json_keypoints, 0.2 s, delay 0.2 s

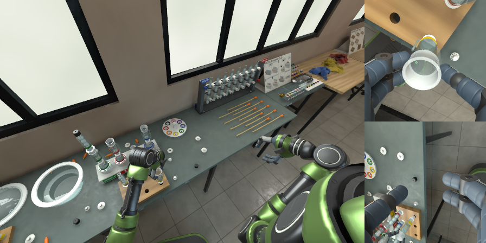R 391 -433 1109, 37 17 -91, -83 -38 -41, 41, tips 0 -29 145, 12 28 147, -12 28 147. L 462 46 942, -5 5 -100, 71 -70 -7, 32, tips 0 23 144, 12 -25 146, -12 -26 146. Base. Camera 110 -16 1692, 66 -12 -74, -18 -98 0
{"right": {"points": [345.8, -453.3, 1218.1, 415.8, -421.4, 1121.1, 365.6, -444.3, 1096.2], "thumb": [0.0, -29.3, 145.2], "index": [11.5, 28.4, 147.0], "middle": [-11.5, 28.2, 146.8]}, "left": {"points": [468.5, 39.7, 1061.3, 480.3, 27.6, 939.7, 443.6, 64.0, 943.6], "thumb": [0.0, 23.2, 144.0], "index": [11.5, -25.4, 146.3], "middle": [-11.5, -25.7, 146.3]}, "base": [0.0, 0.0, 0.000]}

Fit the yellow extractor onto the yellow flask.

{"right": {"points": [346.0, -453.4, 1218.0, 416.0, -421.4, 1121.0, 365.6, -444.4, 1096.1], "thumb": [0.0, -30.0, 145.1], "index": [11.5, 28.5, 146.9], "middle": [-11.5, 28.3, 146.7]}, "left": {"points": [527.9, 77.1, 1148.3, 523.0, 75.2, 1027.0, 497.6, 101.1, 1033.3], "thumb": [0.0, -8.9, 127.4], "index": [11.5, 3.8, 134.9], "middle": [-11.5, 3.2, 134.3]}, "base": [0.1, -0.1, 0.000]}
